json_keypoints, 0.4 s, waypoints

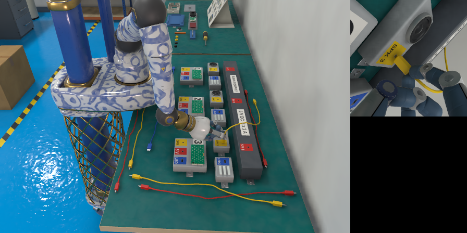R 427 -246 67, 78 24 -57, 52 23 82, 15, tips 0 29 101, 7 6 145, -8 4 145. Base. Camera 311 -1061 780, -6 79 -61, 100 6 -2
{"arm": {"points": [332.8, -275.0, 135.3, 417.8, -249.7, 52.6, 436.2, -241.7, 81.3], "thumb": [0.0, 28.6, 101.4], "index": [7.2, 5.7, 145.5], "middle": [-7.9, 3.9, 145.1]}, "base": [0.0, 0.0, 0.000]}

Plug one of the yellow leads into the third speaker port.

{"arm": {"points": [331.9, -273.9, 123.5, 416.8, -248.4, 41.0, 434.2, -240.9, 67.6], "thumb": [0.0, 28.7, 101.4], "index": [-6.8, -3.3, 136.4], "middle": [6.7, -1.6, 136.6]}, "base": [0.2, 0.1, 0.000]}
